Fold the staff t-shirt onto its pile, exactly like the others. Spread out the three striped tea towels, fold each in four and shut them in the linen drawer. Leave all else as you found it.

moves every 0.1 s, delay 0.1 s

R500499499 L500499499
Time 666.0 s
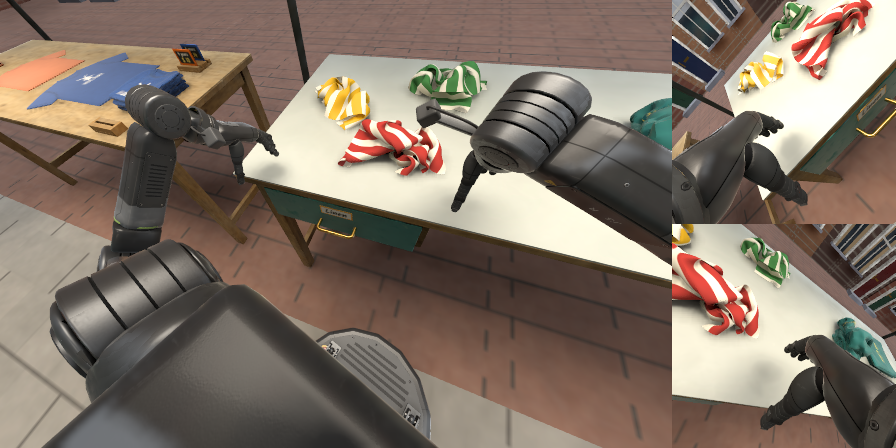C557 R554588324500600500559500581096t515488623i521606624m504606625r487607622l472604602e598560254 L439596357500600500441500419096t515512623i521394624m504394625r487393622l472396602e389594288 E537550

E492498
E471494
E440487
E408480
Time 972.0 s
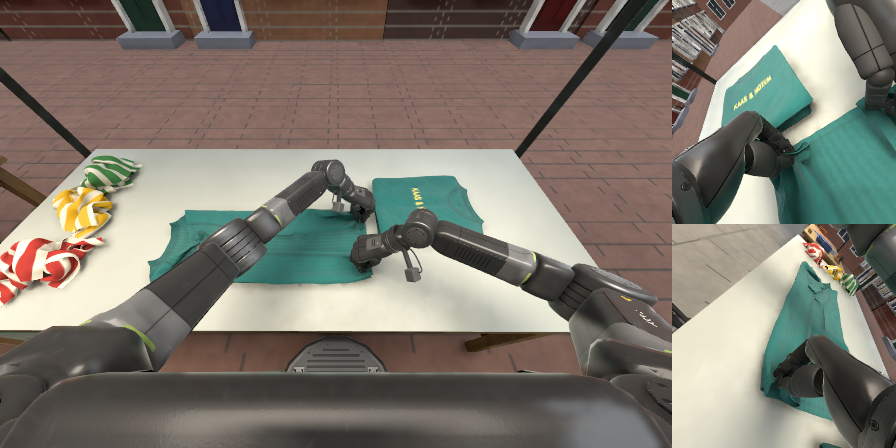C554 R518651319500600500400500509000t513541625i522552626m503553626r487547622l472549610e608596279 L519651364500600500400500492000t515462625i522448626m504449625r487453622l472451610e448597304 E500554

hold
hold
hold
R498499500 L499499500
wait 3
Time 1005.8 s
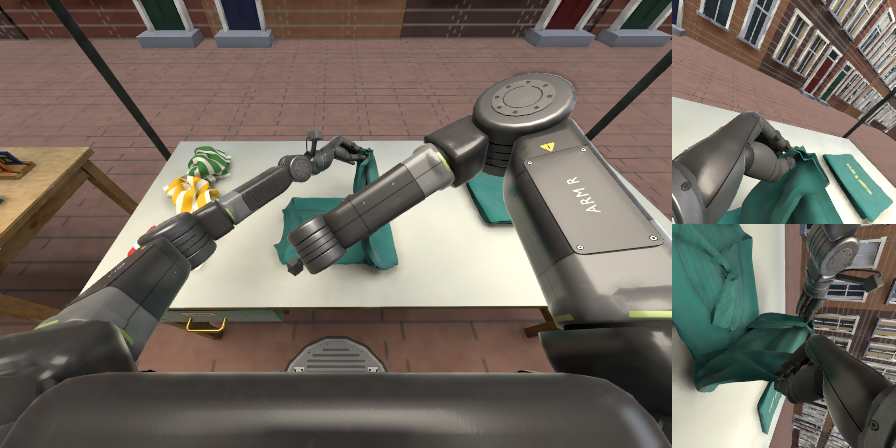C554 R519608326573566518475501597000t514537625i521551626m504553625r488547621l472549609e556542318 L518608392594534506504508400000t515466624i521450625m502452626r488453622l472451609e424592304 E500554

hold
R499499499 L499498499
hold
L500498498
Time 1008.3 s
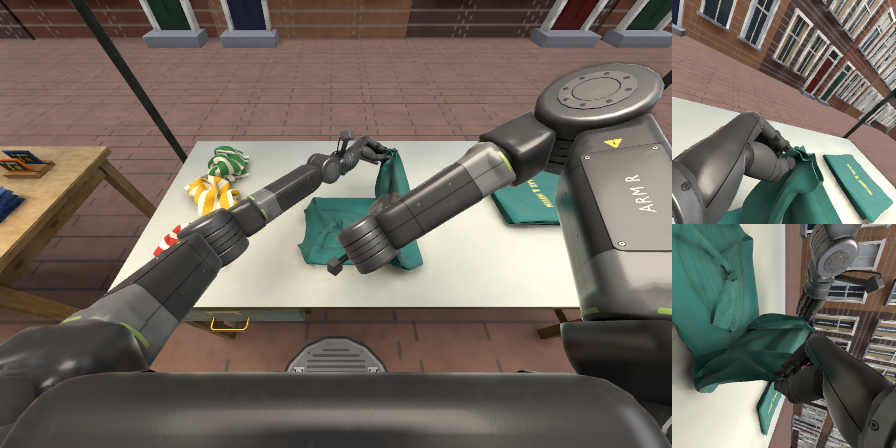C554 R539608327574565518475502597000t514537625i521551626m504553625r488547621l472549609e575538314 L538608392594534506503508400000t515466624i521450625m502452626r488453622l472451609e442592306 E500554

R515499499 L516499499 B499515500
R515499499 L514498499 B499514500
R513498498500501500500 L513498498 B500513500
R511498499 L512498499 B500511501
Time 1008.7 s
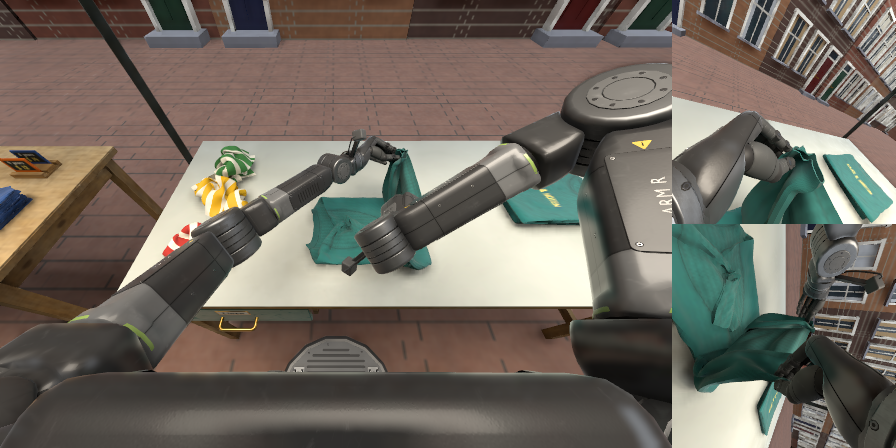C554 R545608327574565518475502597000t514537625i521551626m504553625r488547621l472549609e582537312 L545608392594534506503508400000t515466624i521450625m502452626r488453622l472451609e448591307 E500554

R510499500 L511499500 B500510501
R509499499 L508498499 B500508500
R507499498 L507498498 B500506500
R505499498 L504499499 B500505500
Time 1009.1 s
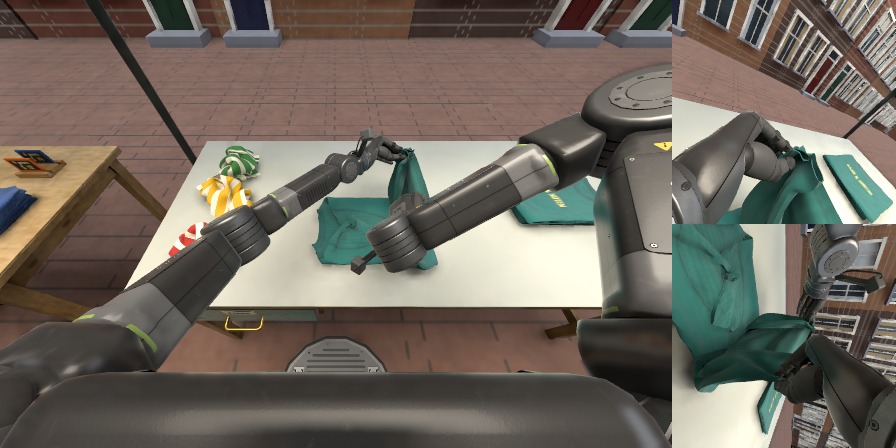C554 R549608327574565517476502597000t514537625i521551626m504553625r488547621l472549609e586537310 L548608392594534506503508400000t515466624i521450625m502452626r488453622l472451609e452591307 E500554

R503499499 L503499499
B500501500
hold
R500499499 L500498498
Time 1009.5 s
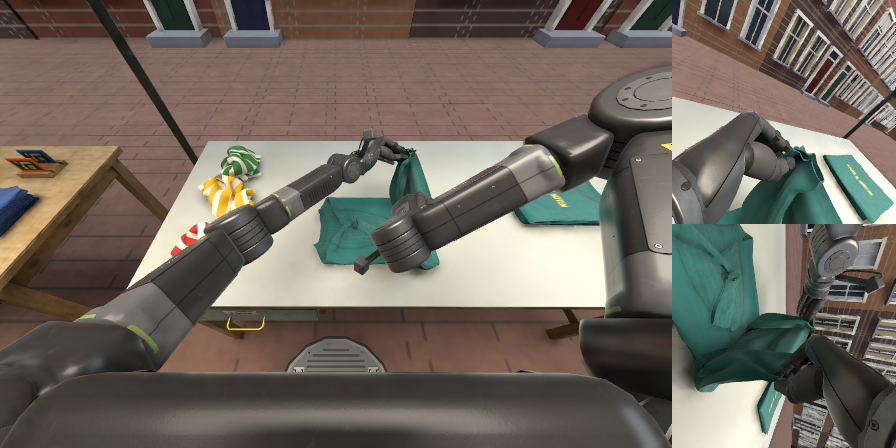C554 R550608327574566517476502597000t514537625i521551626m504553625r488547621l472549609e587537310 L549608392594534506503508400000t515466624i521450625m502452626r488453622l472451609e453590307 E500554

hold
hold
hold
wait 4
R494503499500501498500 L494502498500499499500e494499502
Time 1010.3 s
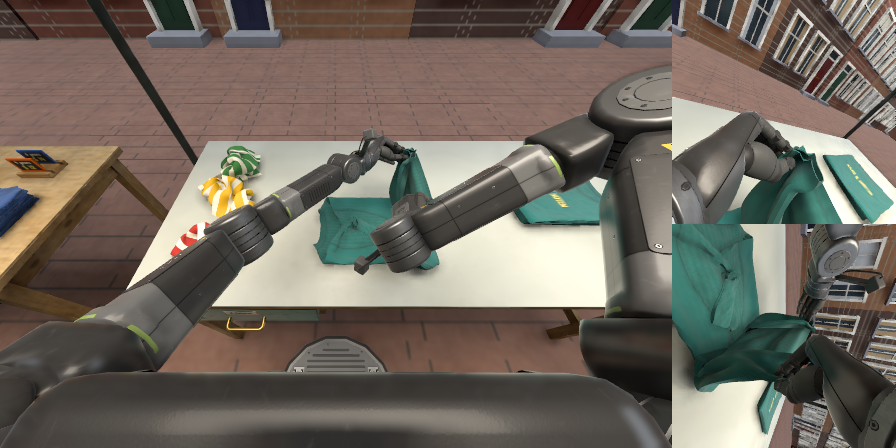C554 R550608327574566517476502597000t514537625i521551626m504553625r488547621l472549609e587537310 L549608392594534506503508400000t515466624i521450625m502452626r488453622l472451609e453590307 E500554

R489508499501502497500 L489507498500499498500e489499502
R483513499501502495500e468509513 L484512498500499496500e485499502
R480515500501503494500e459506513 L481514498499498495500e482490507
R479516500502503494500e459511512 L479515499499497496500e481483510
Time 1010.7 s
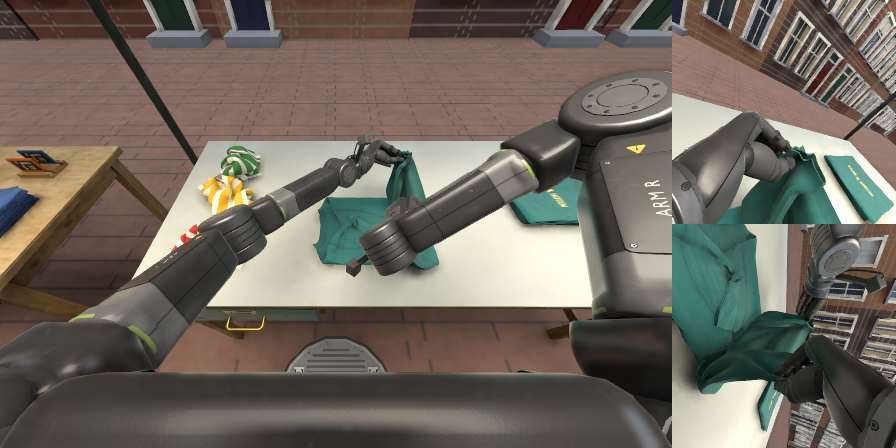C554 R545612327577561516478502598000t514537625i521551626m504553625r488547621l472549609e574540315 L545612392595530507505508400000t515466624i521450625m502452626r488453622l472451609e446589308 E500554

R479516499502503494500e463517509 L478515499499498496500e485488507
R480517498502503494500e462517507 L480516497499498495500e488498501
R480516499502503494500e460512505 L481515497499498495500e490503499
R480516499502503494500e459510502 L481515497499498496500e492505499
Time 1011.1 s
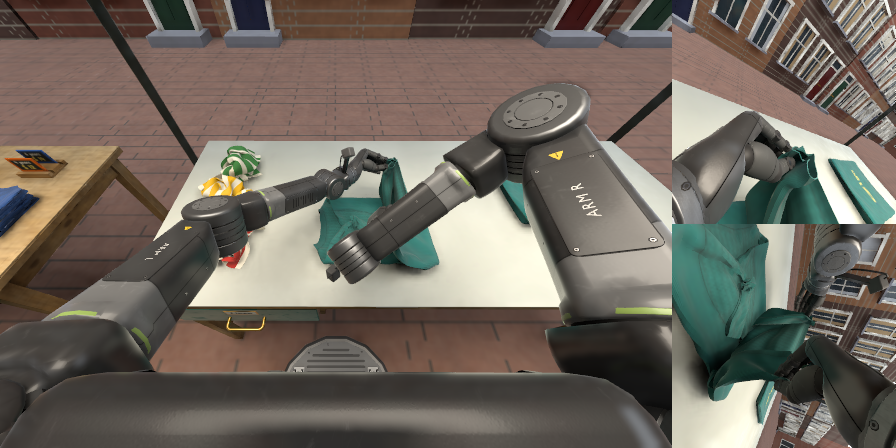C554 R537619327583554514483501599000t514537625i521551626m504553625r488547621l472549609e558546318 L537619392597524511510506401000t515466624i521450625m502452626r488453622l472451609e441587309 E500554

R480517499501503494500e461511500 L480515498500498496500
R480517499501504495500e464513498 L481515498500498495500
R480517499501504494500e464515496 L481516498499498495500
R480517499502503494500e463514494 L481516499499498496500
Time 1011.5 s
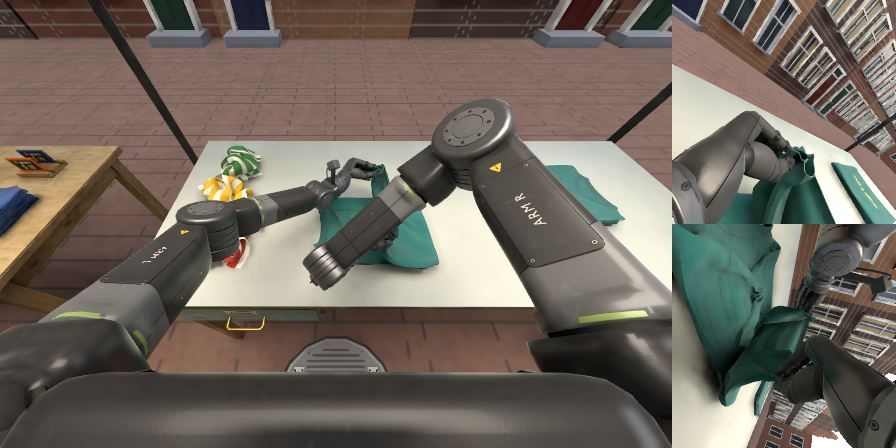C554 R529627327588546510488501599000t514537625i521551626m504553625r488547621l472549609e542552317 L529626392598517513513505401000t515466624i521450625m502452626r488453622l472451609e438589308 E500554

R481516499502502494500e467514493 L481516499499498496500
R481517499502503495500e469517491 L481516498499498496500
R482517499501503495500e471519490 L482515498500498496500
R485513500501502495500e475515490 L486512499500498496500
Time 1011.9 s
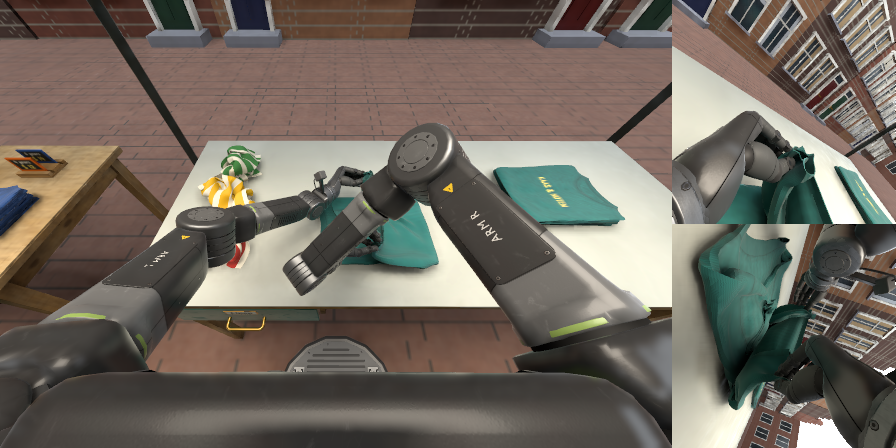C554 R521634327592538507493499600000t514537625i521551626m504553625r488547621l472549609e529559313 L521633392598512516516502401000t515466624i521450625m502452626r488453622l472451609e437592306 E500554

R489509499501502497500 L490509499
R495504499 L496503499500499499500
R499501499500500500500 L499501499
hold
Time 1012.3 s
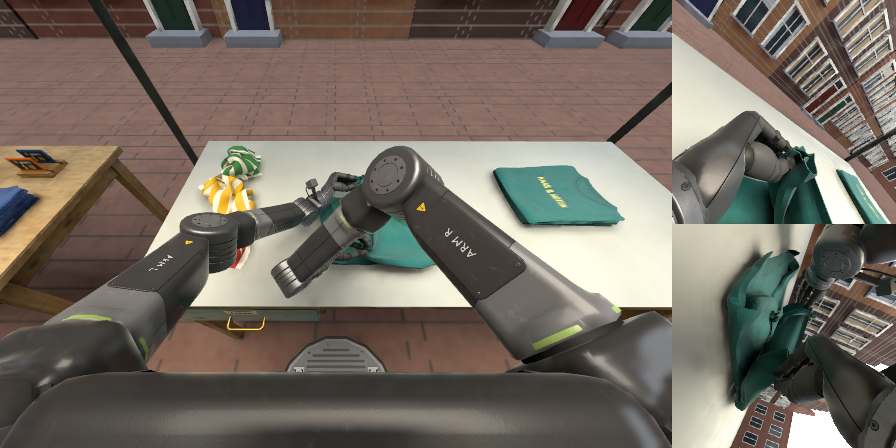C554 R517637327594534505495498600000t514537625i521551626m504553625r488547622l472549609e525562311 L517636392598509518518502402000t515466624i521450625m502452626r488453622l472451609e438594305 E500554

R501499499
hold
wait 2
R502499499
hold
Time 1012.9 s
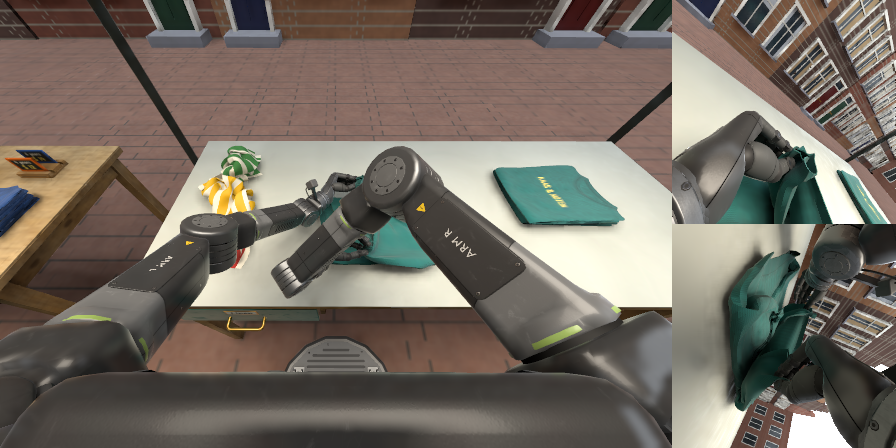C554 R517637327594534506495499600000t514537625i521551626m504553625r488547622l472549609e525562312 L517636392598509518518502402000t515466624i521450625m502452626r488453622l472451609e438594305 E500554

hold
L501499500
hold
hold
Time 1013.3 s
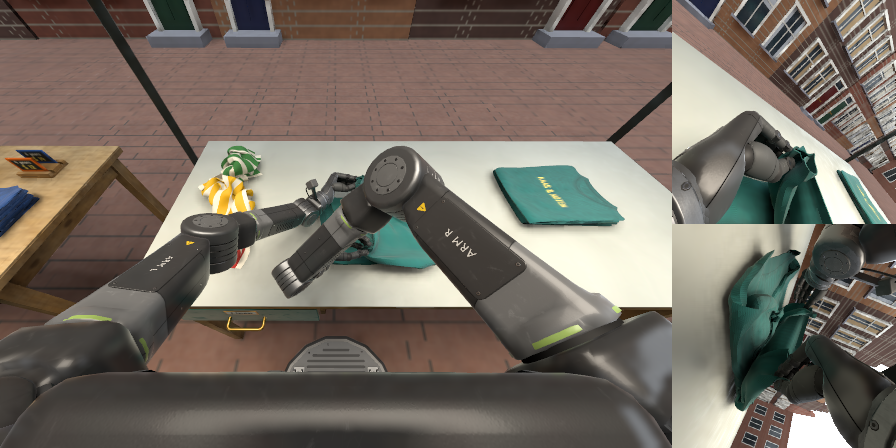C554 R518637327594534506495498600000t514537625i521551626m504553625r488547622l472549609e525562312 L517636392598509518518502402000t515466624i521450625m502452626r488453622l472451609e438594305 E500554

hold
R498501499500500501500 L497500499
R495503499 L494502499500500501500
R491505500500500502500e498508498 L491505498500500502500
R489506500500500503500e499510498 L489505499500500502500
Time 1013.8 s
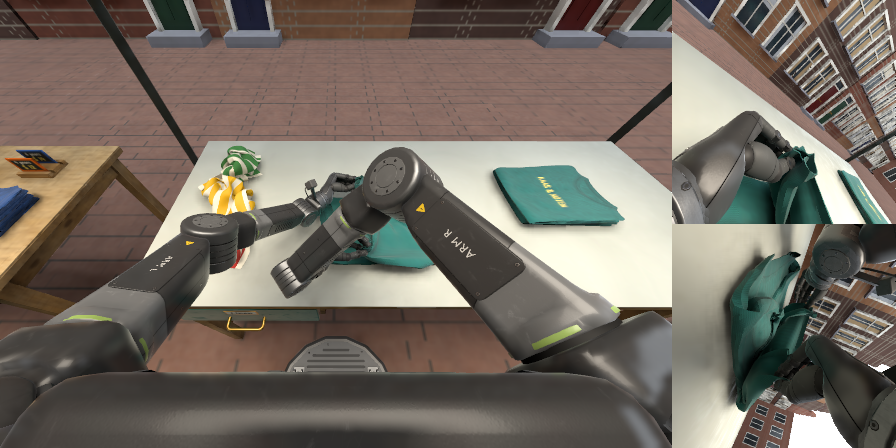C554 R517638327594535505495499600000t514537625i521551626m504553625r488547622l472549609e524563311 L516637392598509518518502402000t515466624i521450625m502452626r488453622l472451609e438594305 E500554

R489507500500500504500e500511498 L488506499500500502500
R490507500501500503500e499511497 L489505499500500502500
R492505500501500503500e500508498 L491505499500500502500
R494504499e499507498 L494503499500500502500
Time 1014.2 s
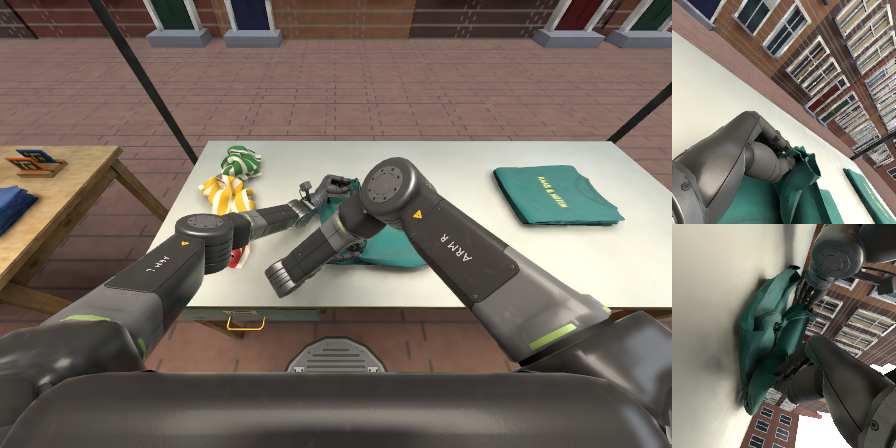C554 R511642327592539505495498600000t514537625i521551626m504553625r488547622l472549609e524568310 L511640392598512518518502402000t515466624i521450626m502452626r488453622l472451609e435594305 E500554

L497501499
R500500499
hold
hold
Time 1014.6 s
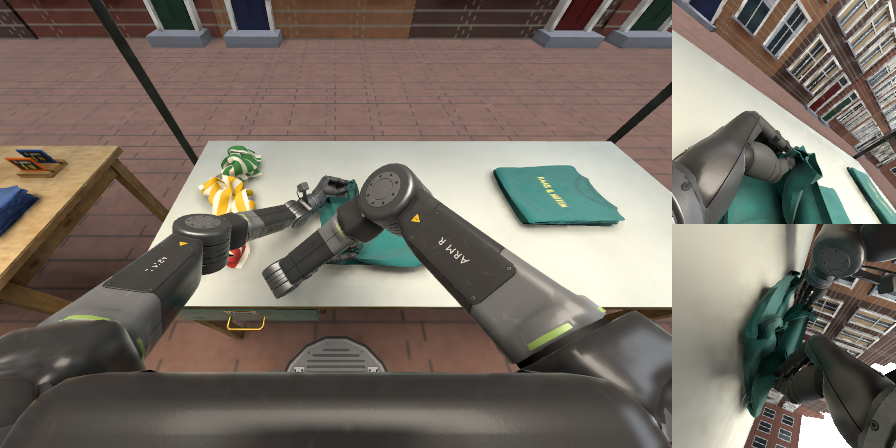C554 R510643328591540506495498600000t514537625i521551626m504553625r488547622l472549609e523569310 L509641392597514518517502402000t515466624i521450626m502452626r488453622l472451609e434594305 E500554

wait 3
Rt504530486i499482492m501494497r500501500l500502500 Lt503470487i498517492m503508495r500499500l500499500
Rt503515494i500497498m500502499r499508501l499508501 Lt502484494i499504497m502499497r499491501l499493501
Rt501495499i501511500m500512500r499518501l499518501 Lt500502499i500488500m501487500r499482500l499483501
Rt501487500i501516500m500512500r500520500l500519500 Lt500510500i500482500m500481499r500480500l500480500
Rt501484501i500517500m500513501 Lt500514501i500484500m501483500l501487499
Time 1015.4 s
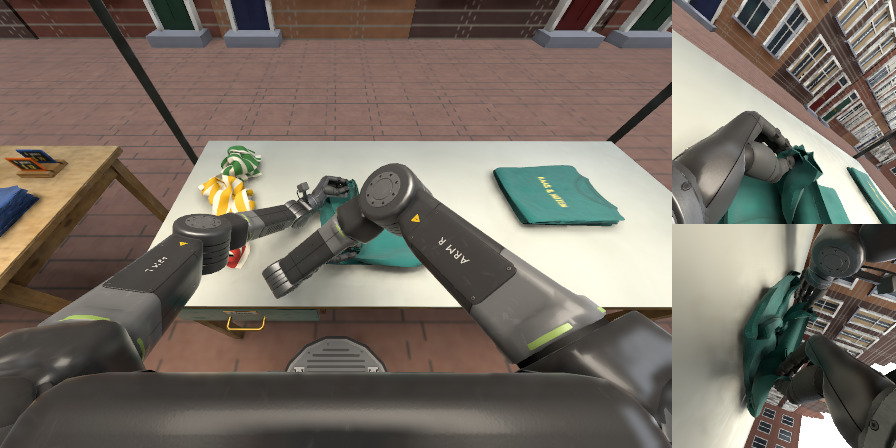C554 R510643328591540506495498600007t514537623i521557626m504561624r487560622l471561610e523569310 L509641392597514518517502402006t515465623i521444625m504444626r487440622l471440610e434594305 E500554

Rt500489501i500511500m500507501l501507499 Lt500510501i500489500l501494499
Rt500497500i500503499 Lt500503500i500496500m500497500l501497499
Rr500501500 Li500499500
Ri500499500 Ll500498500
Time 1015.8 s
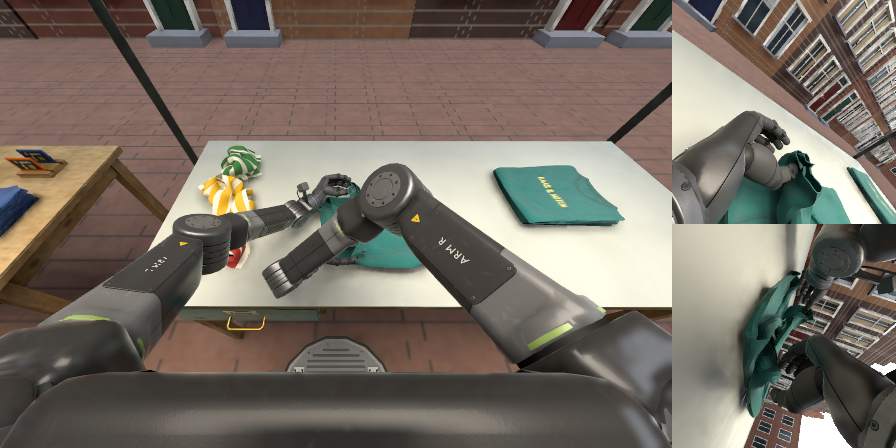C554 R510643328591540506495498600031t515523624i521570625m504570625r487569622l472571609e524569310 L509641392597514518518502402031t515476624i521430625m504430625r487430622l473429609e434594305 E500554

Rm500499500 Li500501500
hold
hold
hold
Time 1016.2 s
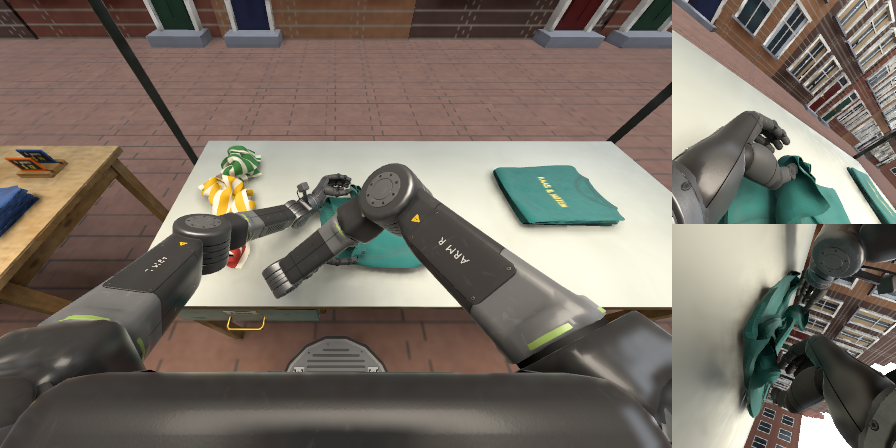C554 R510643328591540506495498600030t515524624i521569626m504569625r487570622l472572609e524569310 L509641392597514518518502402031t515476624i521431625m504430625r487430622l472428609e434594305 E500554

R493497499500500504500 L494498499500500503500
R485495498500500509500e504500502 L486497499500500506500
R478492497500500513500e508501503 L478494499500500508500
R477491497500500515500e509502503 L475493499500500510500
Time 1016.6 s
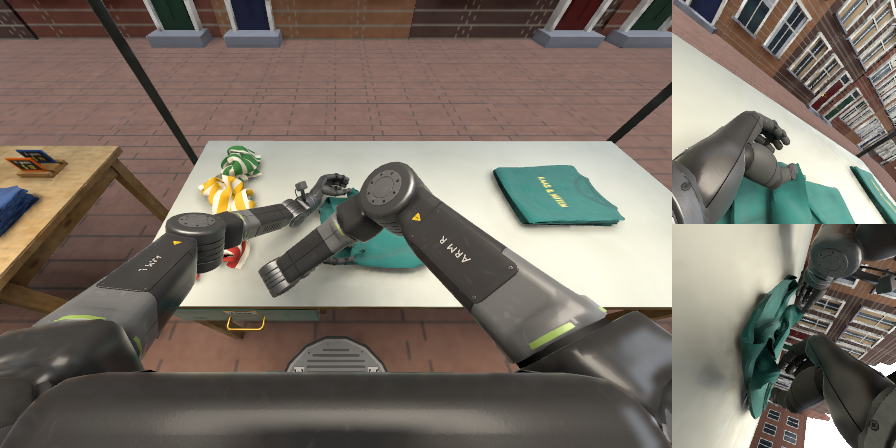C554 R507642327589546506495498600030t515524624i521569626m504569625r487570622l472572609e524568310 L506641392597517518518503402030t515476624i521431625m504430625r487430622l472428609e430593305 E500554

R481489497500500516500e515500505 L475491499501500511500
R488487497500500517500e521500507 L477491498500500512500
R496485496499498517500e528499509 L479489498500500513500
R501482496498496515500e532498509 L482485498500501515500
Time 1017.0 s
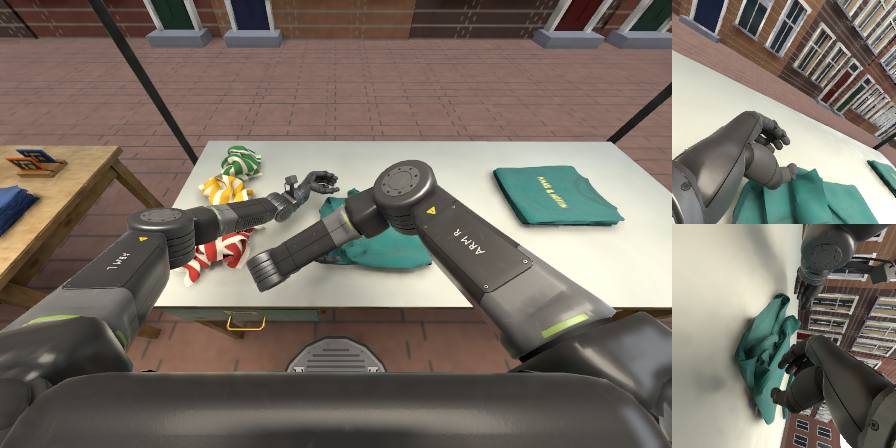C554 R498639326576564505495497600030t515524624i521569626m504569625r487570622l472572609e530569312 L496639392593532518517505402030t515476624i521431625m504430625r487430622l472428609e418588304 E500554

R503483496498495512500e529498507 L489486495500501513500e479512484
R503485497498496510500e523499505 L491486495500501510500e487529476
R502487497498497508500e519500503 L490488495500501509500e493529478
R502486497499497508500 L489486496501500509500e495518484
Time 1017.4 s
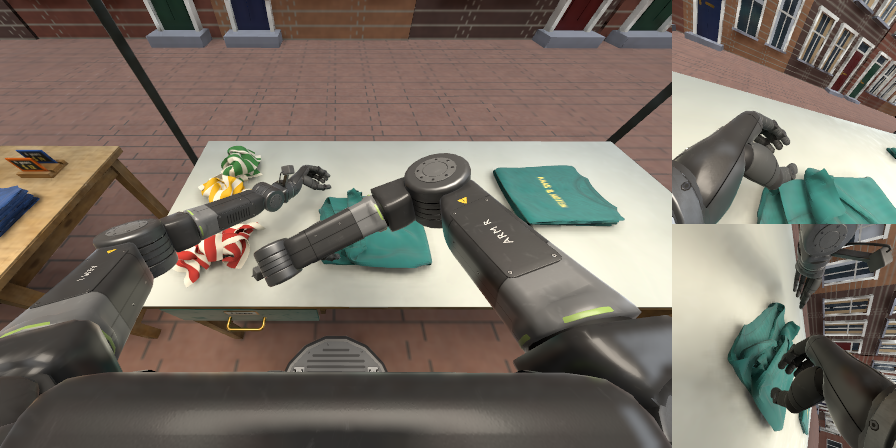C554 R498632325561579508489499599030t515524624i521569626m504569625r487570622l472572609e544568316 L489634391585550517515508401030t515476624i521431625m504430625r487430622l472428609e408595296 E500554

R503482496498496511500 L487483496501499512500e492508489
R503479496497495513500e528484505 L485480495500500514500e489499494
R504479497498494514500 L484479494501501516500e486491498
R504482498499494513500 L485481494501502516500
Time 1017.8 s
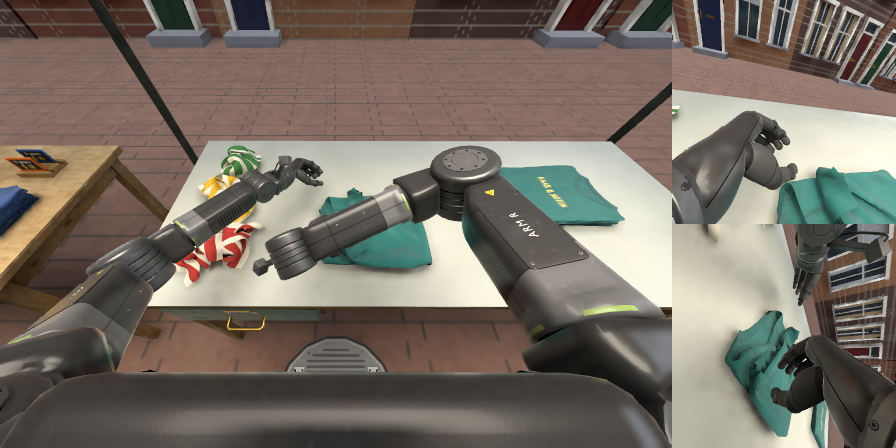C554 R498625324547588509483500599030t515524624i521569626m504569625r487570622l472572609e555563317 L482628389575564517513511401030t515476624i521431625m504430625r487430622l472428609e404595292 E500554

R508484499499494511500 L485482493501503516500
R512486500500495510500 L486484493502504516500
R517487501500495510500 L486485493502505516500
R522488501500495509500 L487485492502506516500
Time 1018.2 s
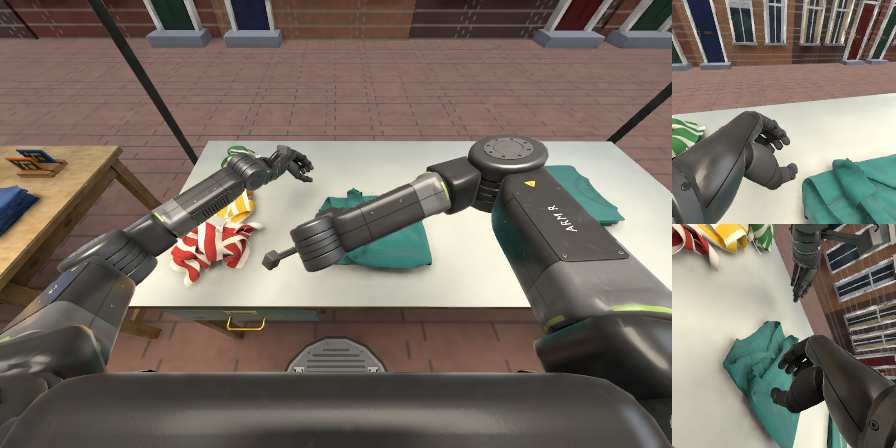C554 R500620324533594511476497597030t515524624i521569626m504569625r487570622l472572609e565560317 L476622387561578516507515401030t515476624i521431625m504430625r487430622l472428609e400590293 E500554

R527488502500494509500 L487486491502505516500
R531488503501494509500 L487487490502505516500
R536489504501495510500 L487487490502505515500
R539490505500495510500 L487487490502505516500
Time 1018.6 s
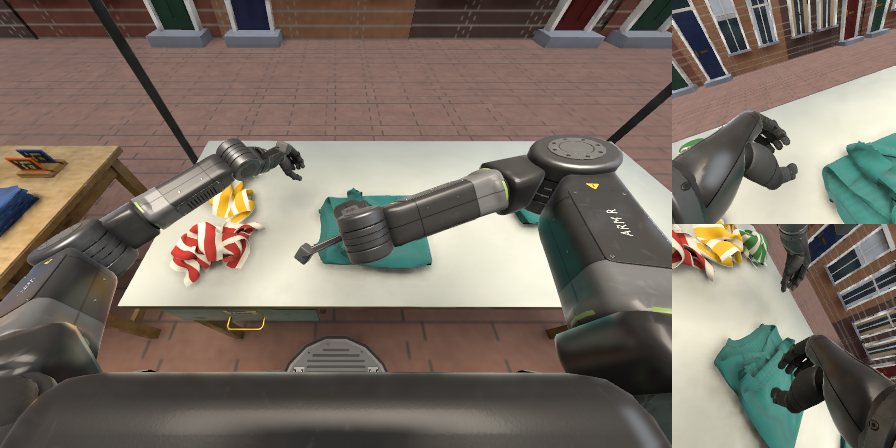C554 R510615325519597513468493595030t515524624i521569626m504569625r487570622l472572609e585558312 L469618384542589515496518402030t515476624i521431625m504430625r487430622l472428609e395583293 E500554

R542492506500495509500 L489488489502505516500
R545492506501494509500 L488488489502506516500
R548493506501494509500 L488490489502506515500
R548494507501495509500 L489491489502505515500
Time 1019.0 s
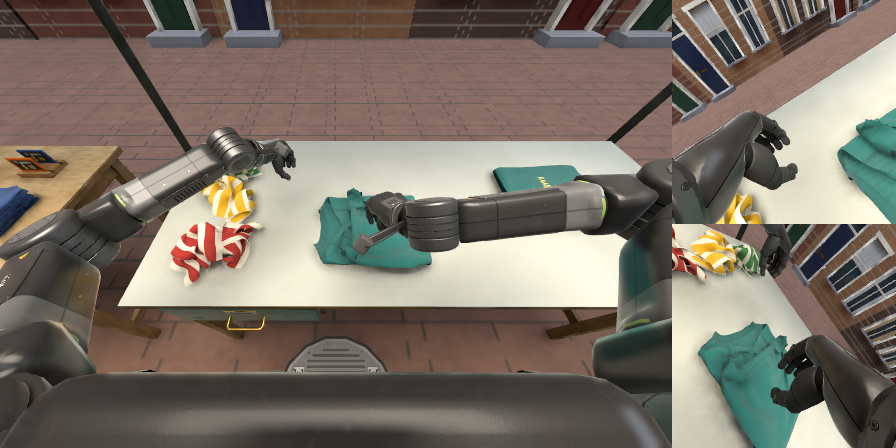C554 R526612328505599515462488592030t515524624i521569626m504569625r487570622l472572609e612556295 L463613380522596515484519403030t515476624i521431625m504430625r487430622l472428609e391577293 E500554

R540496506500496508500 L491492491501504512500
R528498505500497505500 L494495493501502509500e497490501
R514498503500499503500
R504499501 L498499498
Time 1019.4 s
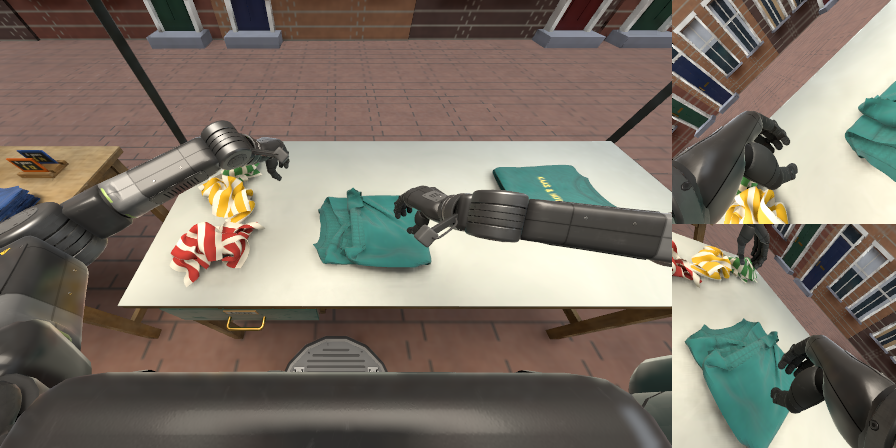C554 R543610332493599516458483589030t515524624i521569626m504569625r487570622l472572609e628554271 L458610377505598517475518405030t515476624i521431625m504430625r487430622l472428609e389573294 E500554

hold
hold
L500498499500501500500
hold
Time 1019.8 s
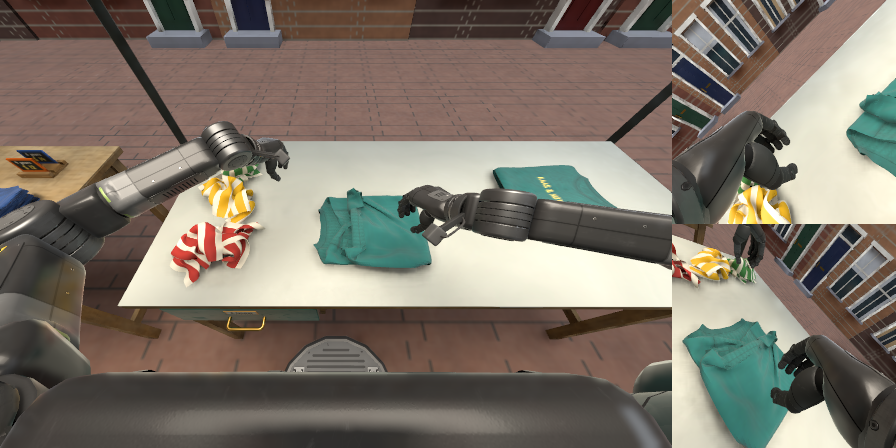C554 R543611332492599515458483589030t515524624i521569626m504569625r487570622l472572609e629554271 L458611376505598517475518405030t515476624i521431625m504430625r487430622l472428609e389573294 E500554

L500499500500500500500
R499499499
L500499499
hold
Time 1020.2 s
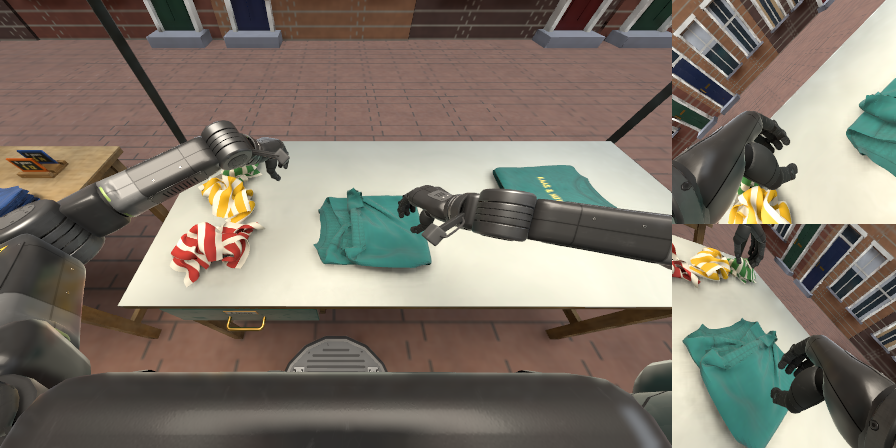C554 R543611332492599515458483589030t515524624i521569626m504569625r487570622l472572609e629554271 L458611377505598517475517405030t515476624i521431625m504430625r487430622l472428609e389573294 E500554

hold
R499500499i500499500m500499500r500499500l500499500 L501499499m500501500r500502500l500501500
R499503500501497500500t500505500i500495500m500495500r500495500l500495500 L512500500499503500500t500496500i500505500m500505500r500506500l500505500
R500506500501495500500i500495500m500495500 L525501501499507501500m500505500
R501508501502493501500t500505500i500494500m500495500r500494500l500495500 L538503502499510501500t500496500i500505500m500505500r500506500l500505500
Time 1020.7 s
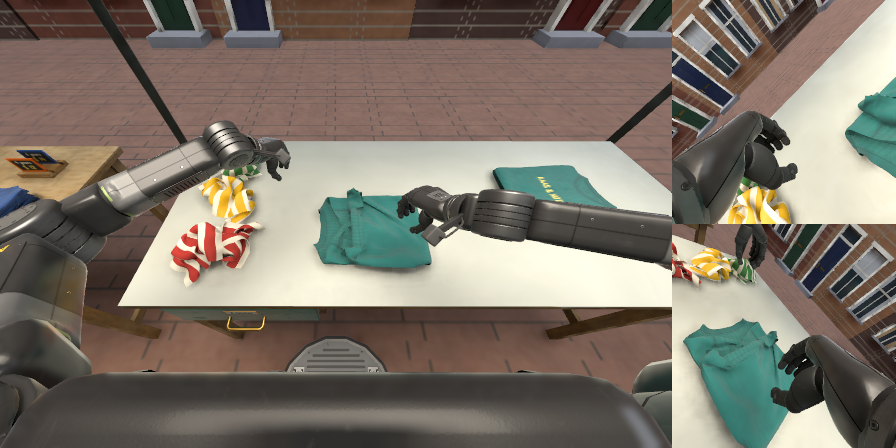C554 R543612332492598516456482588025t515526624i521566626m504566625r487567622l472569609e629555271 L461611377505599516472517405026t515474624i521433625m504433625r487434622l472431609e392573296 E500554

R501510502502491502500t500504500i500494500m500495500r500494500l500495500 L546504502498511501500t500497500i500505500m500505500r500506500l500505500
R501512502502490502500t500504500i500494500m500495500r500494500l500495500 L549506502497512501500t500497500i500505500m500505500r500506500l500505500
R501512502502490501500t500504500i500494500m500495500r500494500l500495500 L547506502498513501500t500497500i500505500m500505500r500506499l500505500
R500512501503490501500t500504500i500494500m500494500r500494500l500495500 L545507502498513501500t500496500i500505500m500505500r500506499l500505500e532499518
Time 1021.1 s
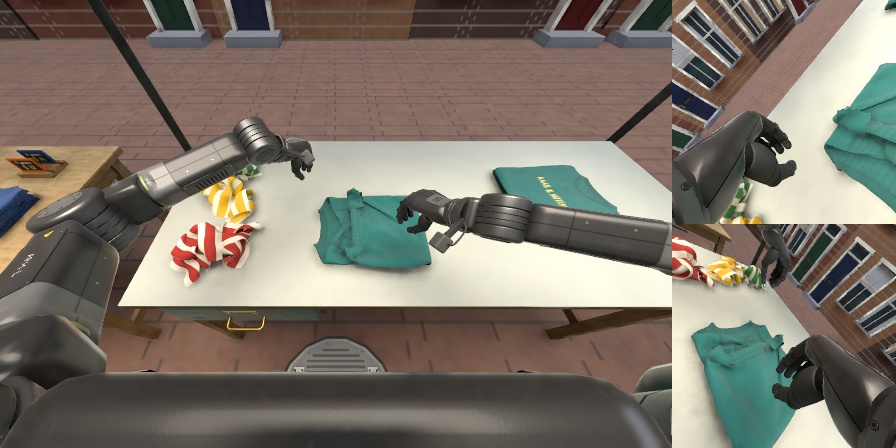C554 R543616333488598517447480582014t515531624i521560626m504561626r487561622l472563609e629556269 L477613378505599512459513410017t515471624i521439626m504439626r487441622l472436609e401574303 E500554

R499511501503490502500t500504500i500494500m500494500r500494500l500495500 L542506502498513501500t500496500i500505500m500505500r500506500l500505500e531498516
R500511501502490502500t500504500i500494500m500494500r500494500l500495500e500497500 L540507501498512501500t500496500i500506500m500506500r500505500l501505500e532499514
R500511501502490502500t500505500m500495500l500495500 L539508501499512500500t499496500i500506500m500506500l501505500e532501512
R498511501502489502500t500505500l500496500 L538509501499511500500t499496500l500505500
